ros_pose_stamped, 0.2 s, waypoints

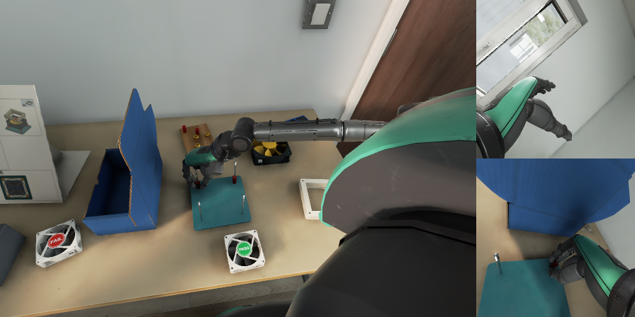R 441 -214 32, -5 14 -99, 87 50 3, 10, tips 14 32 125, 23 56 125, 6 60 126, -10 42 58, -22 41 53. L 407 436 742, 99 -7 15, -3 -96 -27, 96, tips 15 12 123, 21 -106 124, 4 -106 125, -13 -107 122, -28 -104 102. Base. Head -39 46. Camera 88 -51 566, 50 -44 -75, -63 -78 4
right_pose: {position: {x: 0.4406, y: -0.2144, z: 0.0322}, orientation: {x: -0.498, y: -0.864, z: -0.050, w: 0.059}}
right_gripper: {position: 0.0103}
right_thumb: {thumb_x: 0.0140, thumb_y: 0.0324, thumb_z: 0.1247}
right_index: {index_x: 0.0230, index_y: 0.0558, index_z: 0.1247}
right_middle: {middle_x: 0.0057, middle_y: 0.0596, middle_z: 0.1256}
right_ring: {ring_x: -0.0098, ring_y: 0.0421, ring_z: 0.0582}
right_little: {little_x: -0.0216, little_y: 0.0407, little_z: 0.0532}
left_pose: {position: {x: 0.4065, y: 0.4359, z: 0.7421}, orientation: {x: -0.644, y: 0.114, z: -0.753, w: 0.077}}
left_gripper: {position: 0.0960}
left_thumb: {thumb_x: 0.0151, thumb_y: 0.0120, thumb_z: 0.1231}
left_index: {index_x: 0.0211, index_y: -0.1057, index_z: 0.1242}
left_middle: {middle_x: 0.0040, middle_y: -0.1062, middle_z: 0.1253}
left_ring: {ring_x: -0.0126, ring_y: -0.1069, ring_z: 0.1215}
left_little: {little_x: -0.0281, little_y: -0.1044, little_z: 0.1022}
base: {forward: 0.0000, left: 0.0000, turn_left: 0.000}
head: {pan: -0.678, tilt: 0.799}

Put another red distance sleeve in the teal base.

right_pose: {position: {x: 0.4408, y: -0.2144, z: 0.0329}, orientation: {x: -0.498, y: -0.864, z: -0.050, w: 0.059}}
right_gripper: {position: 0.0219}
right_thumb: {thumb_x: 0.0150, thumb_y: 0.0274, thumb_z: 0.1247}
right_index: {index_x: 0.0230, index_y: 0.0648, index_z: 0.1257}
right_middle: {middle_x: 0.0057, middle_y: 0.0656, middle_z: 0.1256}
right_ring: {ring_x: -0.0099, ring_y: 0.0411, ring_z: 0.0622}
right_little: {little_x: -0.0216, little_y: 0.0397, little_z: 0.0562}
left_pose: {position: {x: 0.4066, y: 0.4360, z: 0.7424}, orientation: {x: -0.644, y: 0.114, z: -0.753, w: 0.077}}
base: {forward: -0.0001, left: 0.0001, turn_left: 0.000}
